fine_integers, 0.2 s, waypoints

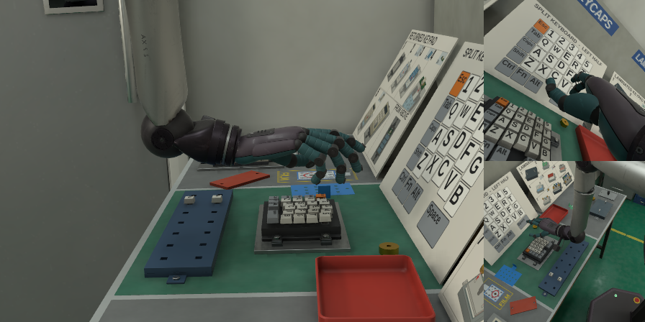R 610 -150 82, 59 -18 -79, 76 -23 61, 30, tips 68 71 96, 19 126 111, 3 105 127, -15 78 120, -26 53 96. Base. Camera 315 -970 341, 21 95 -24, 97 -23 -5
61037,-14955,8160,20608,15238,5248,2984,6765,7070,9580,1913,12584,11114,321,10524,12717,-1496,7844,11996,-2592,5283,9558,0,0,0

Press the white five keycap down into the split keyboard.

61038,-14945,8157,20602,15240,5247,2414,5765,10370,7280,2613,13784,10214,382,14807,10767,-1696,14343,9896,-4092,12083,8758,91,40,1
